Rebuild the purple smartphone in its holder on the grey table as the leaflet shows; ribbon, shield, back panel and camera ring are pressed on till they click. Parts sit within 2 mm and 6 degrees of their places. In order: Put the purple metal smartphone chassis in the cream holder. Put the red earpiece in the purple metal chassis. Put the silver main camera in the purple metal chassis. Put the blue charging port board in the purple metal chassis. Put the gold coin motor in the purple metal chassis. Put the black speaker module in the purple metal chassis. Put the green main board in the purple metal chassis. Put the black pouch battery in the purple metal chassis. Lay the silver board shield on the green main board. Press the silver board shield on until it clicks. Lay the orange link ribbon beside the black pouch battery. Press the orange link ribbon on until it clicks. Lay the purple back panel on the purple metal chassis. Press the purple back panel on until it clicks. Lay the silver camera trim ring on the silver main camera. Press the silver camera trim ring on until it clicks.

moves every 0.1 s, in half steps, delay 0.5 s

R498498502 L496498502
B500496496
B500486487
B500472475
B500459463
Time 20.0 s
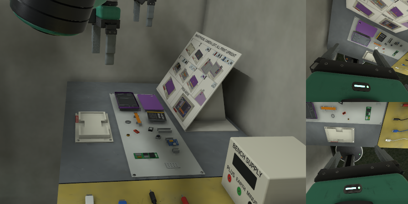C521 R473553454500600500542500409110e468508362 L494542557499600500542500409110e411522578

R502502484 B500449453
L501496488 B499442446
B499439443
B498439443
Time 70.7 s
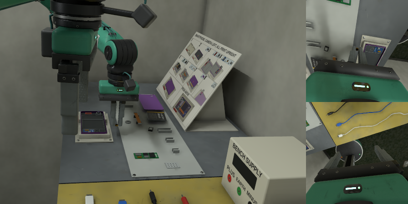C521 R477553361500600500509500400110e441508276 L477606471500600501402500478009e424531544

L496508500
L498506500
L498502500
hold
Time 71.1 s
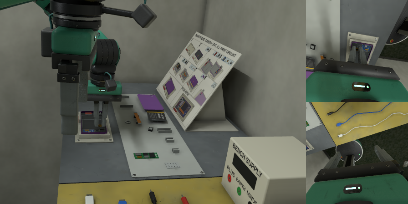C521 R477553361500600500509500400110e441508276 L469608469499600500402499478009e421532545

hold
L498502500
L500506500
L498508500
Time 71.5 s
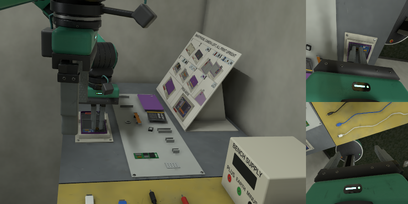C521 R477553361500600500509500400110e441508276 L469609469499600501402499478009e420533545

L498506500
L498504500
hold
hold
L498500500500500500504
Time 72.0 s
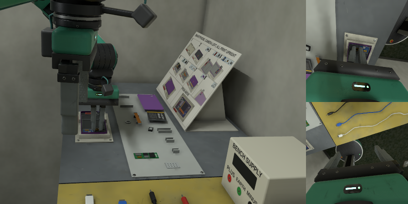C521 R477553361500600500509500400110e441508276 L469611469499600500402499478009e420533544

hold
L498498500
L498490502
L500484502500498500500
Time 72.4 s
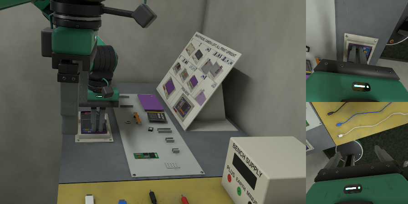C521 R477553361500600500509500400110e441508276 L469611469499600500402499478009e420533544

L513478508500488500500
L530476515500476500504
L550482524500458500500
L563488529500442500507e515498492
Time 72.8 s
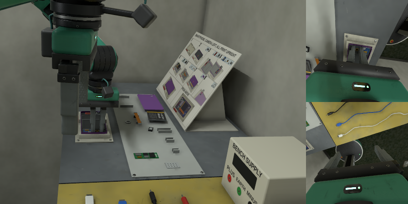C521 R477553361500600500509500400110e441508276 L469611469499600500402499479013e420533544

L573494534500432498500e517502488
L578496537500428498504e518506482
L578500537500426500500e519510476
L576502537500426500500e523510472
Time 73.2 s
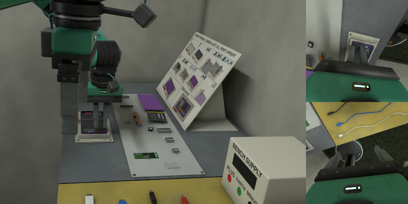C521 R477553361500600500509500400110e441508276 L474607471499600500406499466017e421532544

L571504534500432498500
L565504531500440498500
L552506524500454498500
L536508518502468500500
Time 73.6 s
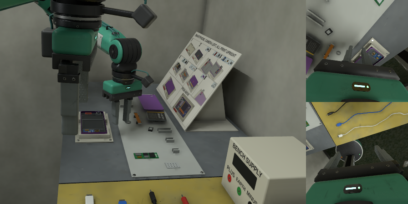C521 R477553361500600500509500400110e441508276 L490606479499600500434500425028e425533541

L519508510502484500500
L508508505500494498500
L500508502
hold
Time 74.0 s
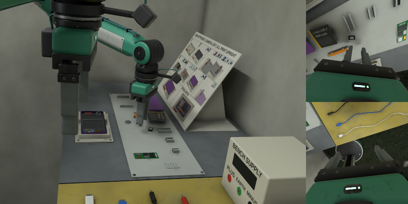C521 R477553361500600500509500400110e441508276 L505607486499600500477500403028e429535536

hold
hold
L500504500
L500508500
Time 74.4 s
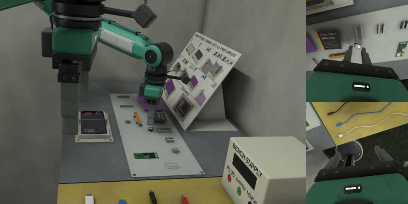C521 R477553361500600500509500400110e441508276 L509610488499600500488500401028e430536534

L498514498
L498516500
L498514500
L500508500
L498504500
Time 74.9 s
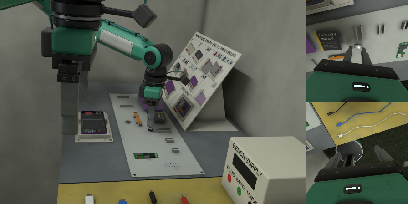C521 R477553361500600500509500400110e441508275 L509611488499600500487500401028e430536533

hold
hold
L498498500500500500491
hold
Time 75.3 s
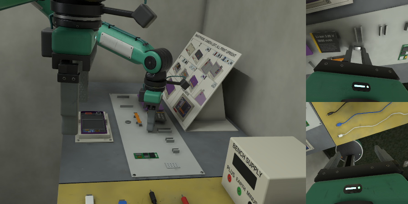C521 R477553361500600500509500400110e441508276 L509614487499600500487500401028e430537532

hold
hold
hold
hold
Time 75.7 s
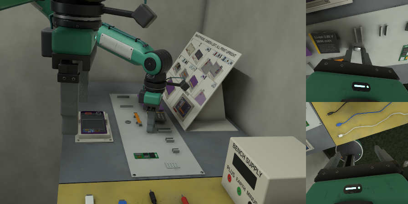C521 R477553361500600500509500400110e441508276 L509614487500600500487500401028e430537532

L498492502
L496484500
L488472497
L477466491498496500500
L456470481496488500500
L435478471494482501500
L418484463492478501500e457508525
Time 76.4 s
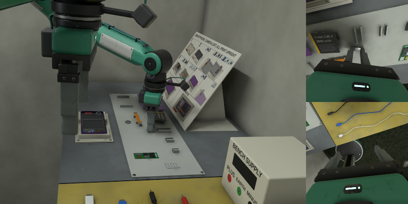C521 R477553361500600500509500400110e441508276 L509614487499600500487500401021e430537533

L408488458490474501500
L410496460490474501500
L418500463490476501500
L431502466492480499500
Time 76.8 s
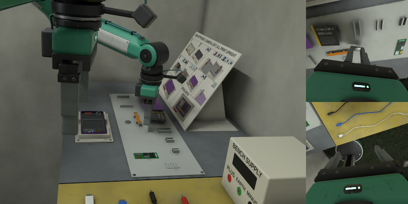C521 R477553361500600500509500400110e441508275 L502608484500600498493498400021e425537537

L445506474494484499500
L460508481496490500500
L473508489498494500500
L487510494
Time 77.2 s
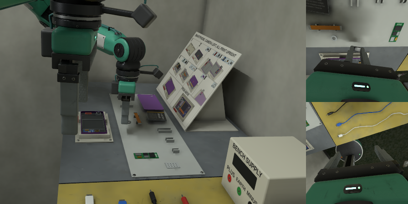C521 R477553361500600500509500400110e441508276 L482606475501600491513491401021e414540542

L494510497
L498506500
L498502500
hold
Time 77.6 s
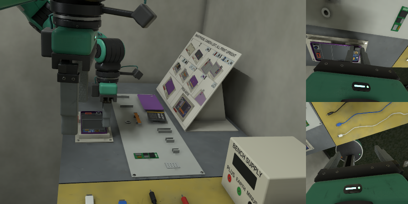C521 R477553361500600500509500400110e441508276 L474607471502599488521488403021e408542543

hold
hold
L500502500
L500504500
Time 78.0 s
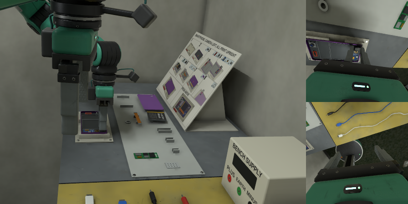C521 R477553361500600500509500400110e441508276 L473609470502599488522488403021e407543543

L498506500
L498504502
L498502502
hold
L498500500
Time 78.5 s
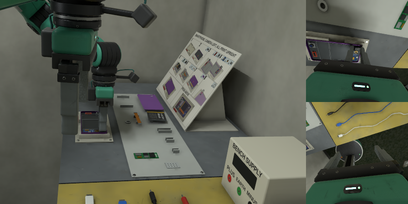C521 R477553361500600500509500400110e441508276 L473610470502599488522488403021e407543542

hold
hold
L498500500500500502503
hold
